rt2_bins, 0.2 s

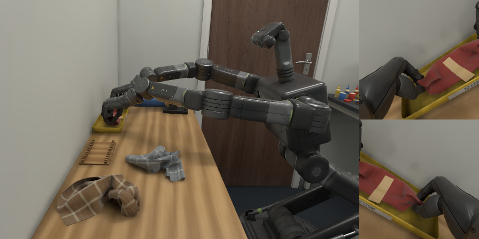R 817 -231 828, 28 13 -95, 95 5 29, 0, tips 17 32 126, 25 47 125, 7 48 126, -10 43 56, -22 42 51. L 819 -41 830, 28 -14 -95, -95 8 -29, 0, tips 15 -33 124, 26 -47 125, 7 -44 124, -11 -43 56, -22 -42 51. Base. Camera 639 1111 1231, -9 -94 -32, -100 8 6

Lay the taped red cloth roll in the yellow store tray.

0 128 127 127 127 128 128 255 128 128 128 128 128 128 128 128 128 128 128 128 128 128 128 128 128 127 130 128 128 255 128 128 128 128 128 128 128 128 128 128 128 128 128 128 128 128 128 128
